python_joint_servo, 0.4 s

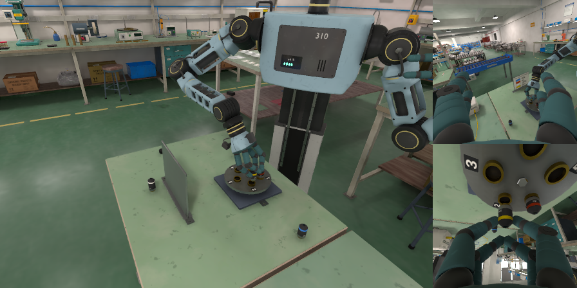R joints 26 55 -65 127 -125 48 75, 337 -50 109, 14 60 -79, -97 23 0, 18, tips 18 -16 131, 19 18 131, -19 5 127, -19 -8 128. L joints -1 22 61 135 -57 99 -128, 309 290 476, 49 -87 -7, -87 -47 -16, 112, tips 19 66 131, 19 -66 131, -19 -66 131, -19 66 131. Torso joints 794. Base. Camera 975 134 596, -76 -40 -51, -47 88 2
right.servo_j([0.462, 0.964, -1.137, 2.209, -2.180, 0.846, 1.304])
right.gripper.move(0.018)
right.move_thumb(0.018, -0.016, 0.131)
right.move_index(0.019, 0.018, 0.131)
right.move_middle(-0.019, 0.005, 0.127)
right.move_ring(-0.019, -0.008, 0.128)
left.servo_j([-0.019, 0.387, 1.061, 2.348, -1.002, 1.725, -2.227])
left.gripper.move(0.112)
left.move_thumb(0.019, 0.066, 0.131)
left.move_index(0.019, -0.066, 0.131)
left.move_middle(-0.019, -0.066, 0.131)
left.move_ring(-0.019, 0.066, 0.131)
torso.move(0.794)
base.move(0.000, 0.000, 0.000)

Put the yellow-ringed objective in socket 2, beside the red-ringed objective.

right.servo_j([0.451, 0.954, -1.147, 2.177, -2.186, 0.833, 1.286])
right.gripper.move(0.003)
right.move_thumb(0.018, -0.005, 0.127)
right.move_index(0.022, 0.000, 0.123)
right.move_middle(-0.019, 0.000, 0.124)
right.move_ring(-0.019, -0.002, 0.125)
